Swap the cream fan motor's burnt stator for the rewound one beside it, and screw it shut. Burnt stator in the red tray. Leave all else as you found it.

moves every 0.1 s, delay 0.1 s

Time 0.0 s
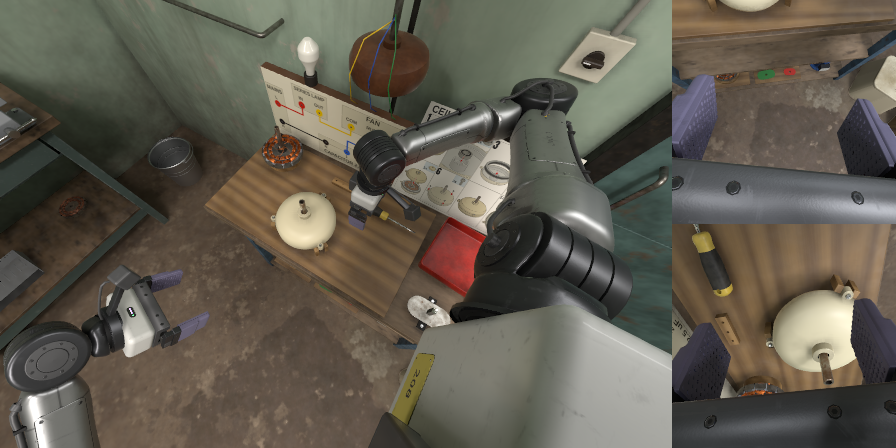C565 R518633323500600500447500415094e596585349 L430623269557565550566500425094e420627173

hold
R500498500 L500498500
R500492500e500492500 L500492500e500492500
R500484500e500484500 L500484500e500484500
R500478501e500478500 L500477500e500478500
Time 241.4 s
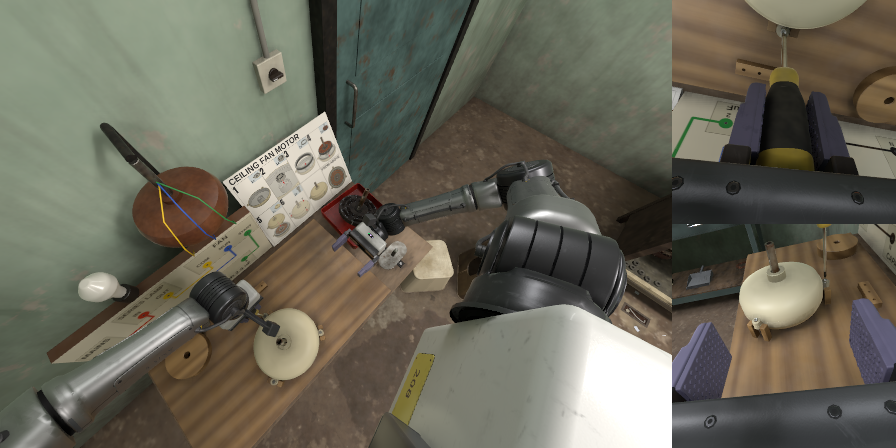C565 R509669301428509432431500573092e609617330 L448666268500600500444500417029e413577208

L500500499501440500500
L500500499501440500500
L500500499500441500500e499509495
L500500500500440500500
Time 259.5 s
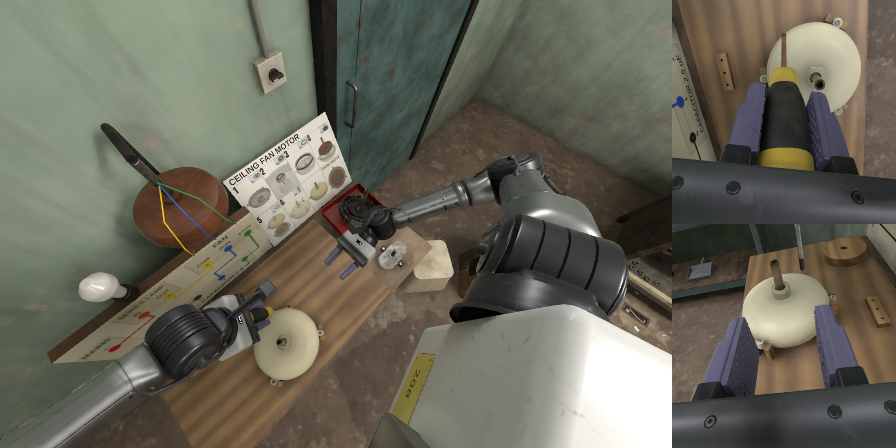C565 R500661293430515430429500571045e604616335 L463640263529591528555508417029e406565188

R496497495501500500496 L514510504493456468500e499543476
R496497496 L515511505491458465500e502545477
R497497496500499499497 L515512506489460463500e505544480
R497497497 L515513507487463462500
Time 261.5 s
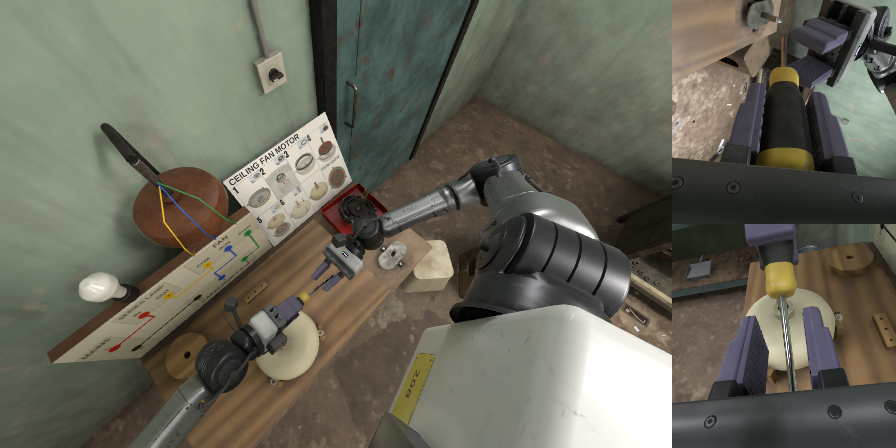C565 R491658282431517430429500570030e596621336 L479654270562547563533412533029e414610171

R493500493
hold
hold
R501500500500500500470 L500500500
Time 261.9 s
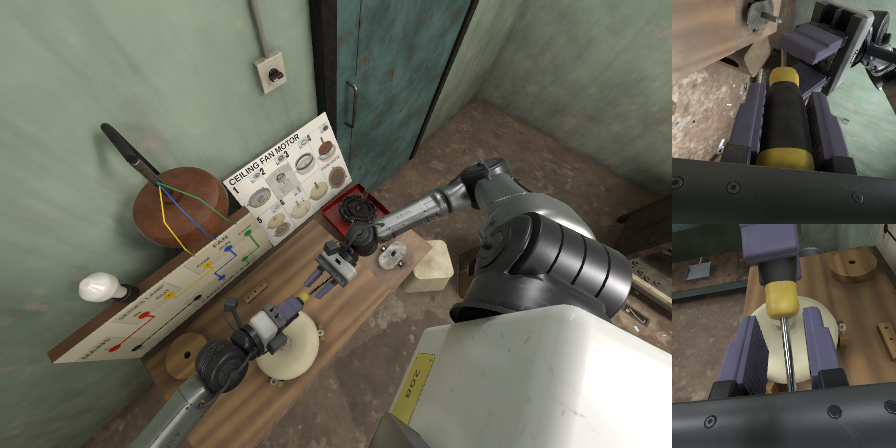C565 R487658279431517430429500570030e592623336 L479653270562547563533412533029e414610171

hold
R500500500
hold
hold
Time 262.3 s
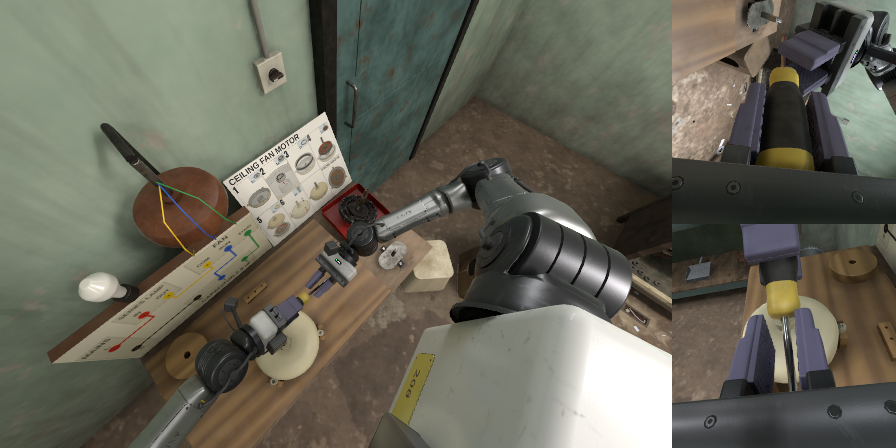C565 R487658279431517430429500570015e592623336 L479654270562547563533412533029e414610171

hold
hold
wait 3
L500500500501500500523
hold
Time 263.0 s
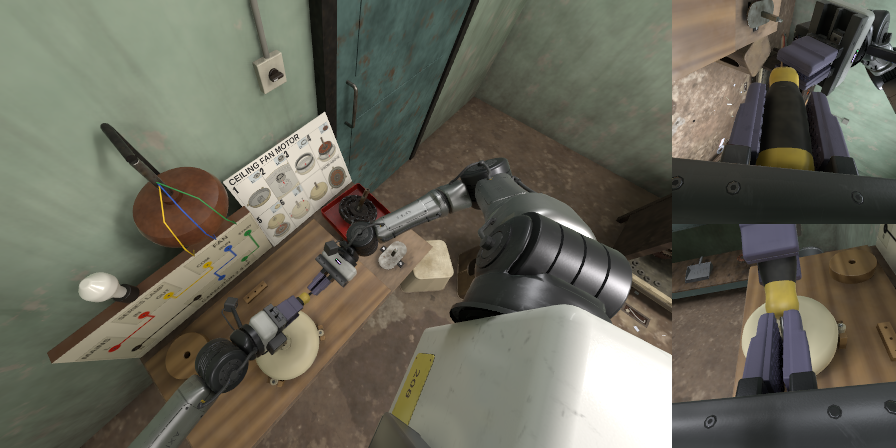C565 R487658279431517430429500570005e592623336 L479654270562547563533412533029e414610171

hold
hold
hold
hold
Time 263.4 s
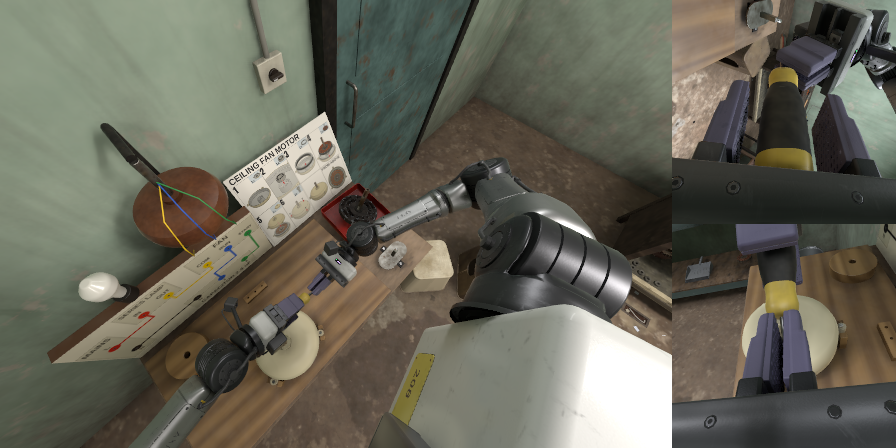C565 R487658279431518430429500570005e592623336 L479654270562546563533411533050e414610171

L497498497
L491493491
L483488484
L476483477
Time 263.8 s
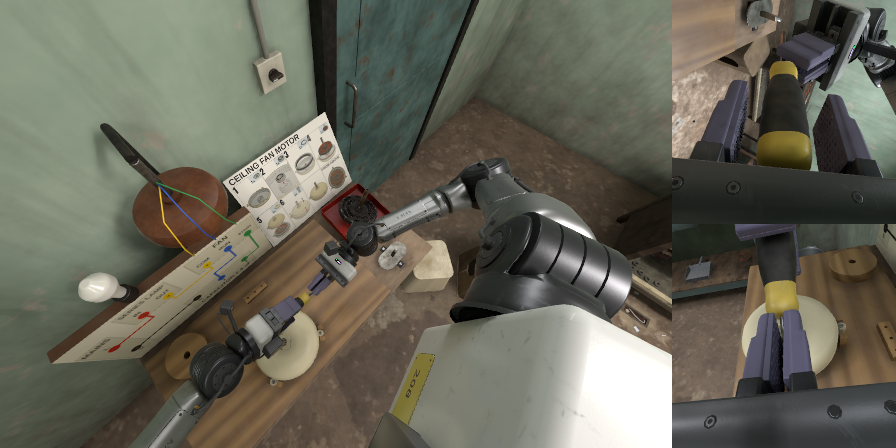C565 R487658279431518430429500570005e592623336 L476652267562546563533411533052e414609168

R503501503 L474481470500500500511
R509504509 L476480465
R512510518501500498500 L481482461500500500533
R511519528503500497500 L486484458
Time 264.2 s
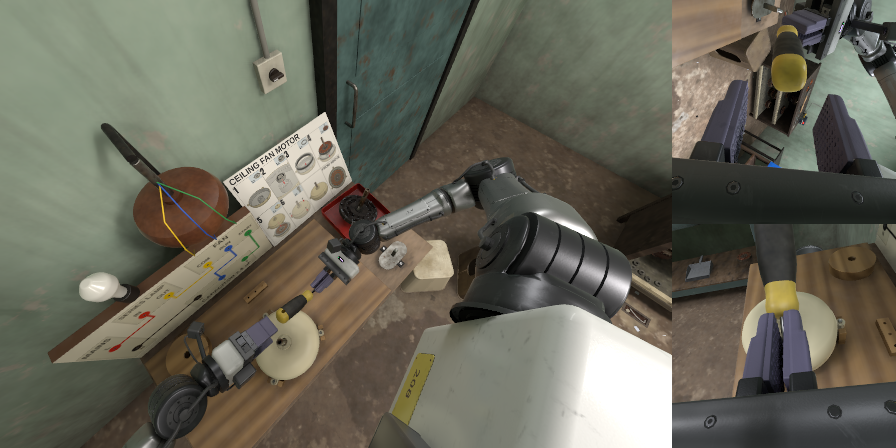C565 R490659281431518430429500570005e594623336 L466644254562546563533411533052e413604152

R504527534505500495500 L490487462500500500540
R493533536507500493500 L493491471500500500540
R484536536509501491500 L496495483500500500540
R481537536509501490500 L498498494500500500538
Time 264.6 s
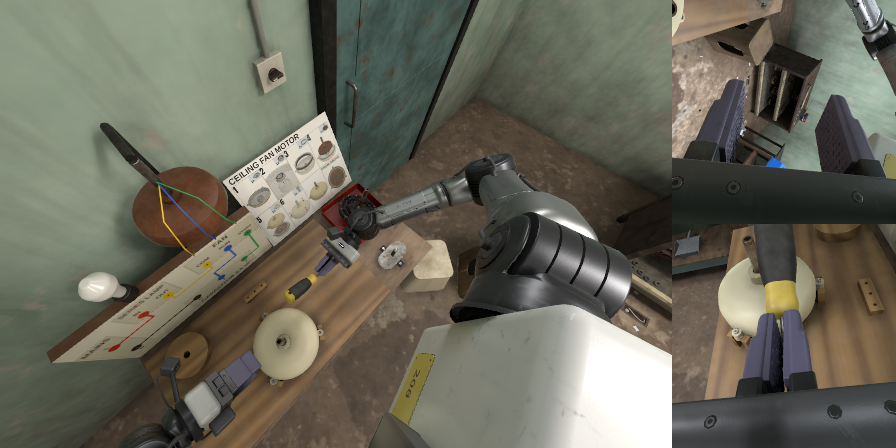C565 R491669293432527431429500570005e594621337 L463639240562547563533412533056e416598134

R483537536509501490500e471502510 L500499499
R483537536510500491500 L501500500
R483536534510500491500
R484537531509500491500
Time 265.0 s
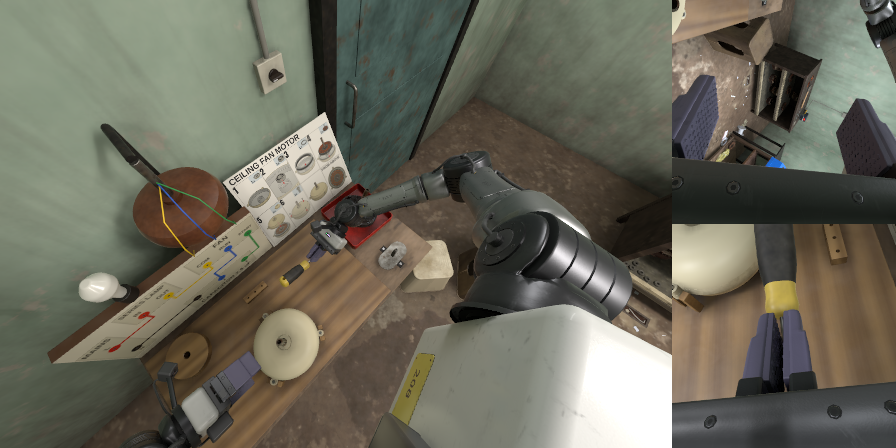C564 R481689310437547438430500572005e582624340 L460640239563547563533412532094e413599133

R489537525506501493500
R494537515504501496500
R498534506
R499528501
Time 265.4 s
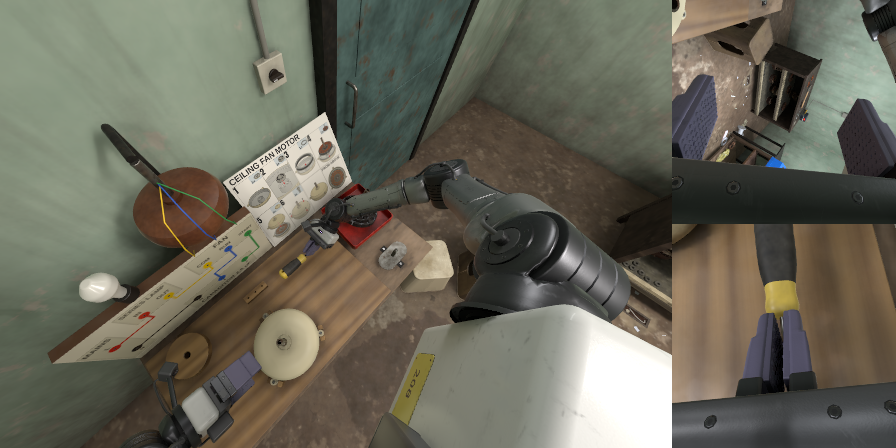C564 R477705319441557443431500572005e571630338 L461640239563547563533412532094e413599133

R500521500
R500514500
R500508500
R500503500
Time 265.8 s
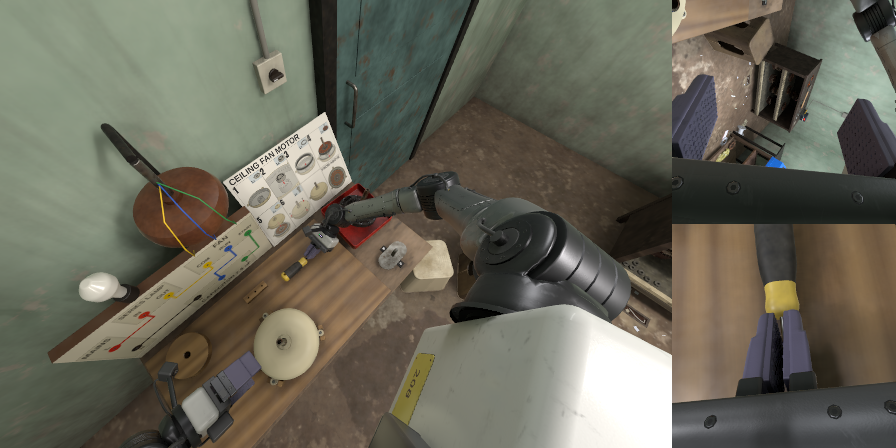C564 R477713319441557443431500572005e567635333 L461640239563547563533412532094e413599133

hold
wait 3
R500499501
hold
hold
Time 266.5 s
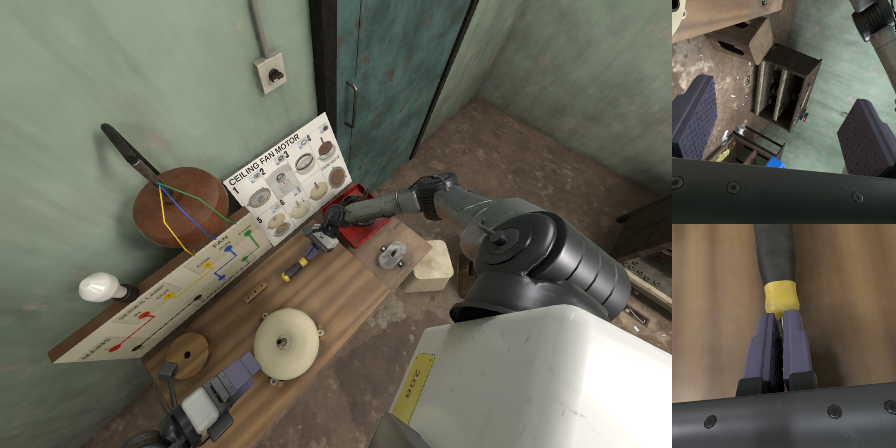C564 R477713319441557443431500572005e567636333 L460640239563547563533412532094e413599133

hold
R500500500500500500523
hold
hold
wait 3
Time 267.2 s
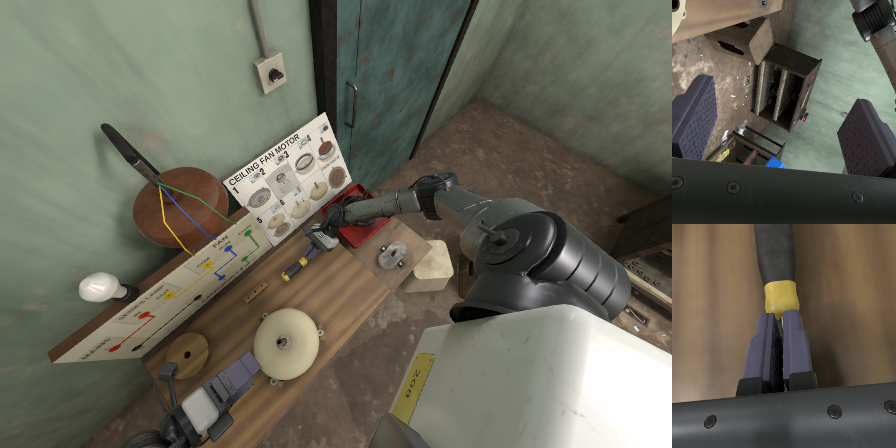C564 R477713320441557443431500572005e567636333 L460640239563547563533412532094e413599133

hold
hold
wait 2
R500499500
R500491500
